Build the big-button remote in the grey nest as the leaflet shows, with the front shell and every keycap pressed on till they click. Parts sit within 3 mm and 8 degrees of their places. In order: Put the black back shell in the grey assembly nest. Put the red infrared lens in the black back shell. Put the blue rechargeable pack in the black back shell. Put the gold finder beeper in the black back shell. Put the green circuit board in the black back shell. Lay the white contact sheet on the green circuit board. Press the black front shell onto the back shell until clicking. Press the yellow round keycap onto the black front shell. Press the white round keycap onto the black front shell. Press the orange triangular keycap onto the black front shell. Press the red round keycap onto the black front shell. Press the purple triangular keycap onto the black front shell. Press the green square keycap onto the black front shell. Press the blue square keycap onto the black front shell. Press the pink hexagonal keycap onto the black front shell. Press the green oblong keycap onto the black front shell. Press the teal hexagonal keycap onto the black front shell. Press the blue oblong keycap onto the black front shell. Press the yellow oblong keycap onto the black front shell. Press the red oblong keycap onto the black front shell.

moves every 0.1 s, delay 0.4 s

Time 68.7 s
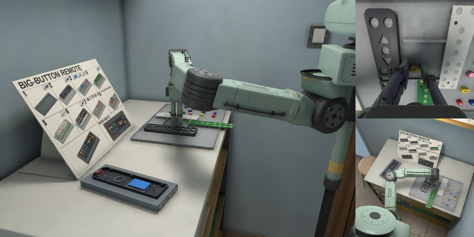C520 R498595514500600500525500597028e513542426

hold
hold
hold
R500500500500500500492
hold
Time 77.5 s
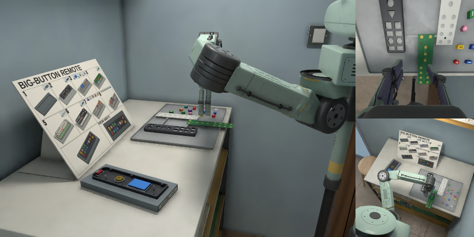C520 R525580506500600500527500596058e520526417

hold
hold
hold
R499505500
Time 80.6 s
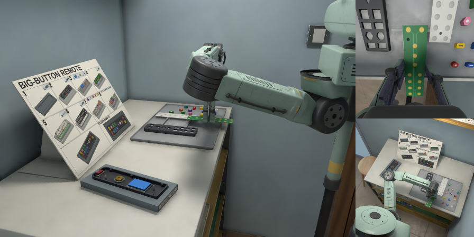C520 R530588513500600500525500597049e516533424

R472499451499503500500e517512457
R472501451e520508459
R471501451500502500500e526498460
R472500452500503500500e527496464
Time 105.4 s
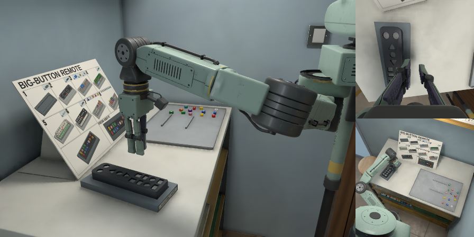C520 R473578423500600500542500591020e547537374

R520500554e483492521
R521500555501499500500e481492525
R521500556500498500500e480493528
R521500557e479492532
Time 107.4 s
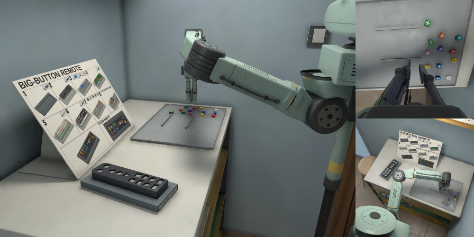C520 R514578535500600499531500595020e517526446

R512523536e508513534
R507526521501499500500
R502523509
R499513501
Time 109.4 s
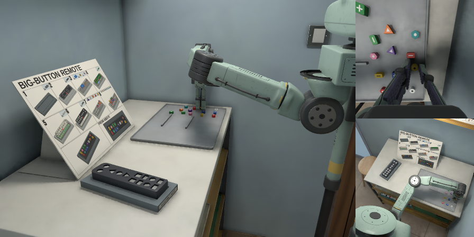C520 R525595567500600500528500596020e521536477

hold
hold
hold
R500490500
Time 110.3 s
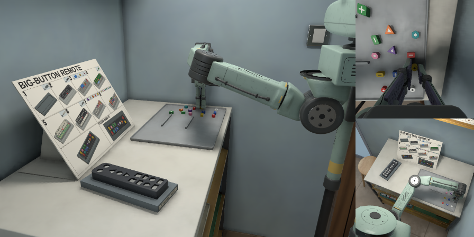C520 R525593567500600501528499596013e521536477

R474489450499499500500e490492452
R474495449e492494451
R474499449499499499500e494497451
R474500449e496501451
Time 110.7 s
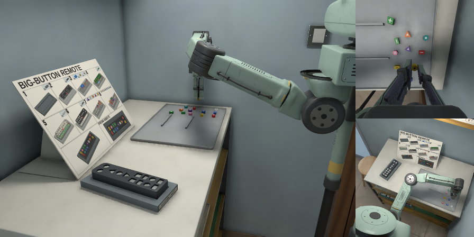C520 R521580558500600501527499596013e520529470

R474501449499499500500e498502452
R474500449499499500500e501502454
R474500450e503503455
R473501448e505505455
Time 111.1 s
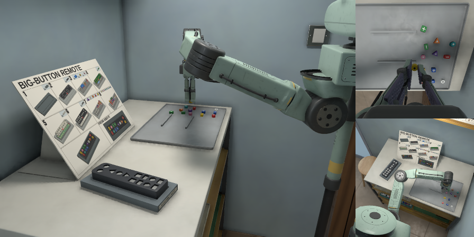C520 R510578537500600501526499597013e517526450

R474500450500499500500e507504458
R474500448e509504459
R474500449e510504463
R474501449499499500500e511505465
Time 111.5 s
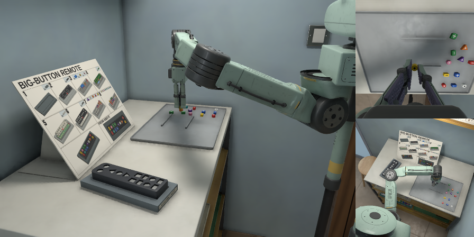C520 R500578516500600501525499597013e517527430

R474500449e512506467
R473500448e513506468
R473500449500499500500e513505472
R473500449e513505474
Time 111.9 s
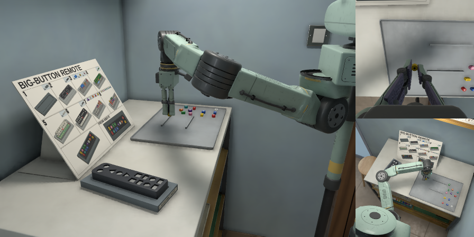C520 R489578495500600501524499597013e521529413

R475500450500499500500e512505477
R474500448499499500500e511505480
R474501448499499500500e510505483
R474501450e509506485
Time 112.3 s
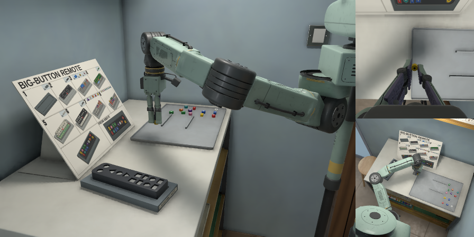C520 R478578473500600501523499597013e526532400

R474500450500499500500e507505488
R474500450e506503491
R474500450e505502493
R474500449499499501500e503503495
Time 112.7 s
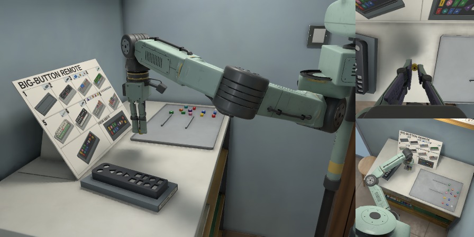C520 R468579452500600500522500598013e531534391

R476501453e502503497
R480504460e498504500
R486510474e499506499
R493515488
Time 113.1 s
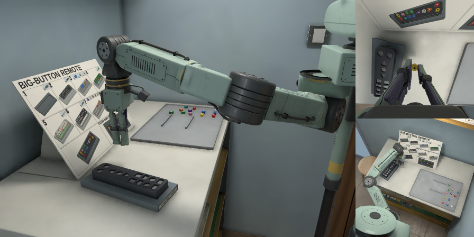C520 R457578431501600501521499598013e533536387

R498512498
R500504500500499500500
hold
hold
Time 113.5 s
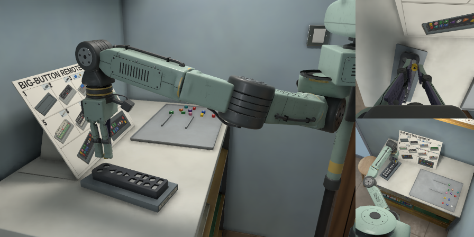C520 R451580417500600500520500598013e533538387

R500504501
R500507501
R500508500
R500505500
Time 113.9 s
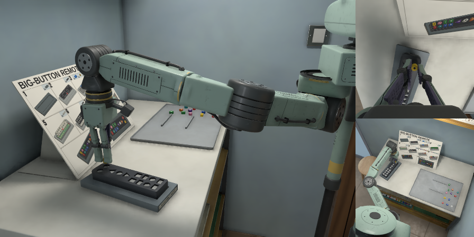C520 R450583417500600500519500598013e533540386

R501504500
R501504500
R500504500
R500504500
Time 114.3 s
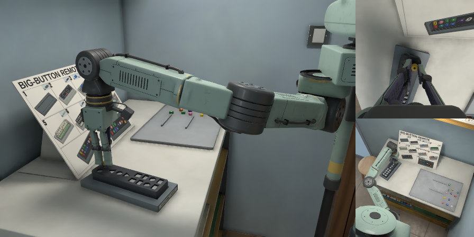C520 R450585417500600500519500598013e533541386

R500505500
R500507500
hold
hold
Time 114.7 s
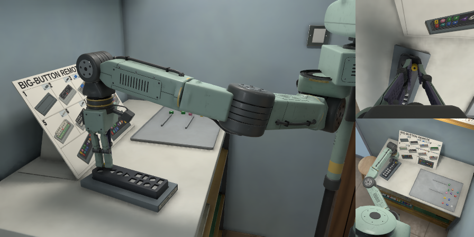C520 R450587417500600500519500598013e533542385

hold
R500503500
R500501500500500500510
R500500500500500500505
hold
R500500500
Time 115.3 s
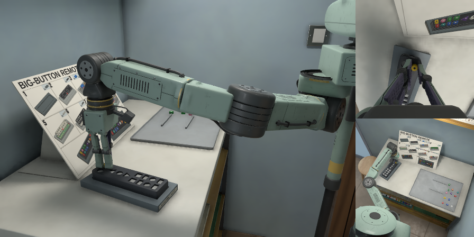C520 R450587417500600500519500598013e533542385

hold
hold
R500491500500500500504
R501481502e500488504
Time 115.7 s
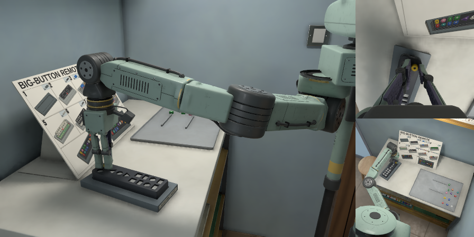C520 R450588417500600500519500598019e533542385

R509476514e502484503
R518480527e503487501
R525488539e504491499
R529496544e503494499
R531500548e500497501
R532500548e498496504
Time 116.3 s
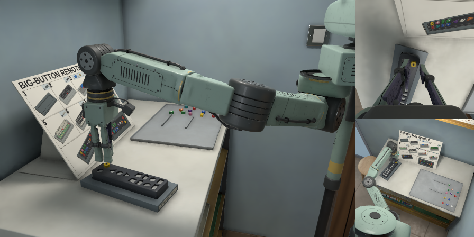C520 R451583417500600500519500598023e533538386

R532500549e496495507
R532500550e494494510
R531500549e492495512
R532500550e491493515
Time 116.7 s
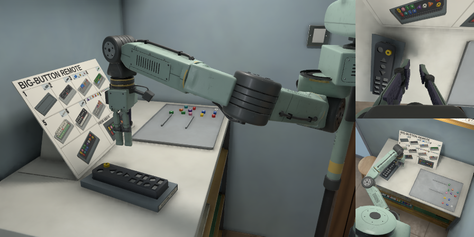C520 R463578436499600500519500598023e535536385

R532500549
R531500548
R531500548
R531500548e487491528
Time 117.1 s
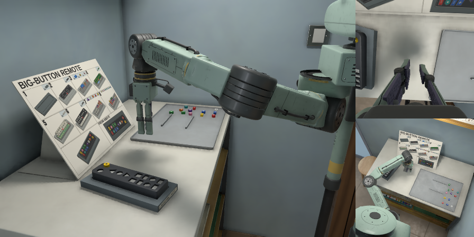C520 R476578457499600500519500598023e533533389

R531500548e488490529
R531500548e488490532
R532500549e488492535
R532500549500500500500e484501539
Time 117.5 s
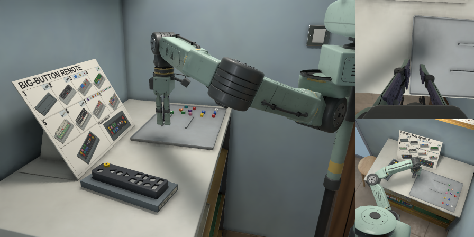C520 R487578474499600500519500598023e528531397

R532500549e482509542
R531500548
R532500549
R531500548
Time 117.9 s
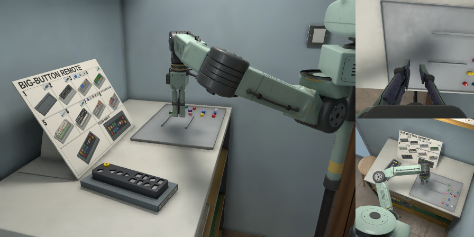C520 R500578494500600500519500598023e523526410

R532500549e498493548
R532500549e502492549
R532499549e501502551
R532500550e500513554
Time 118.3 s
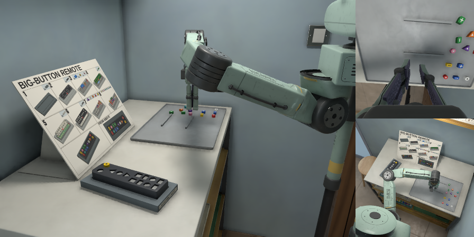C520 R514578517500600500519500598023e517528428

R531503550
R530507547
R526515539
R521523531
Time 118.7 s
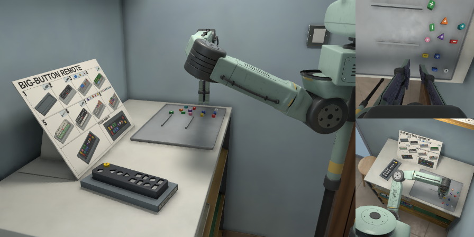C520 R526578535500600499519501598023e517526449

R511525518e503509517
R504522507e500506505
R500513501e498505499
R499505499e498503498
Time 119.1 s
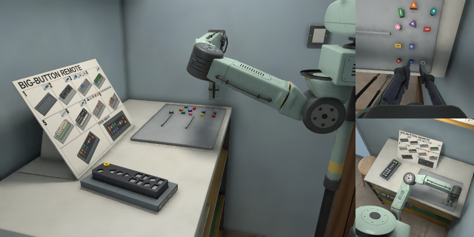C520 R538580555500600499519500598023e519531470

hold
hold
R500506500
R500511500
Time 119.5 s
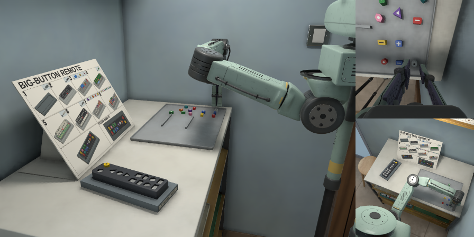C520 R543590561500600500519500598023e520534474

R500512499
R499509499
R499506500
hold
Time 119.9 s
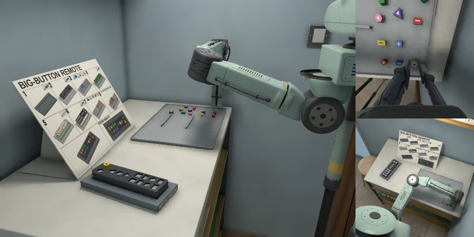C520 R542590561500600500519500598023e520534474

R500501500
R500500500500500500486
hold
hold
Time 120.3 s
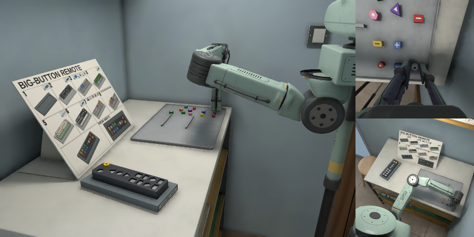C520 R542595561500600500519500598023e519537474

hold
hold
hold
R500500500500500500494
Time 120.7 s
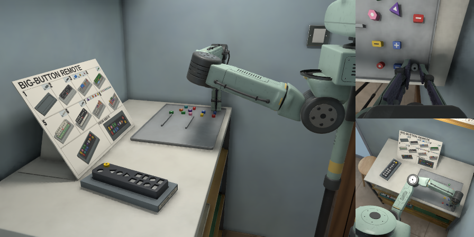C520 R542595561500600500519500598018e519537474

hold
hold
hold
hold
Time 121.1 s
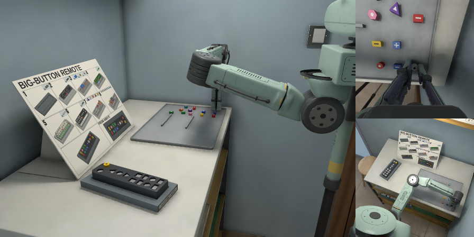C520 R542595561500600500519500598014e519537474

R500491500
R499480498
R495469490e502483490
R489466480
R482471467
R476479456
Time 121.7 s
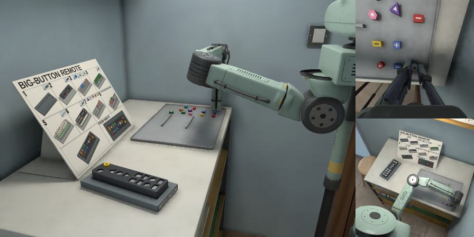C520 R542594561500600500519500598013e519537474

R473490450e491495448
R473496449e493498447
R472499447e495502446
R471500447e497506446
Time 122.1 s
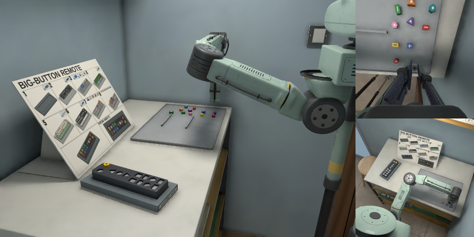C520 R538581553500600501519499598013e518530466

R471501448e501506447
R472501449e504507450
R472501448e506509450
R471500448e509509451
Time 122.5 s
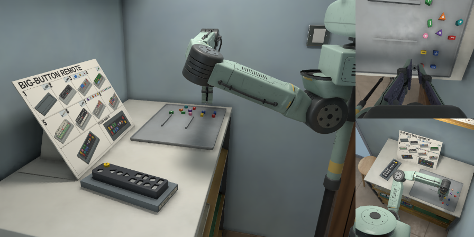C520 R529578535500600501519499598013e515530444

R472500449e511509455
R472501449e514509456
R473500449e516506460
R472501449e522495461
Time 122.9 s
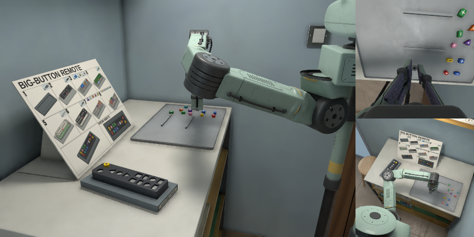C520 R516578511500600501519499598013e517533422

R471500448e524493462
R472500449e521500467
R472500449e519507470
R473500450e517509474
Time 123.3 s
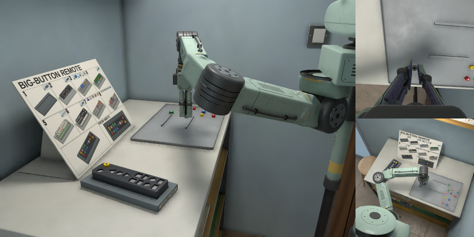C520 R506578492500600501519499598013e522537403

R472500449e520498477
R472500448e522490480
R472500448500499500500e519493483
R472500449e513502486
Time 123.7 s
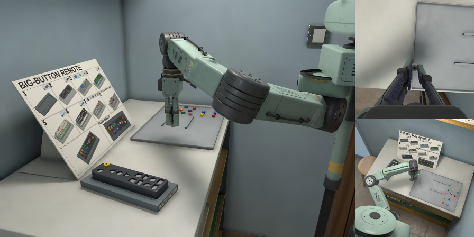C520 R493578468500600501519499598013e531537389

R472500449e509506489
R472501448e508505491
R472500449e505504494
R472500451e502503497
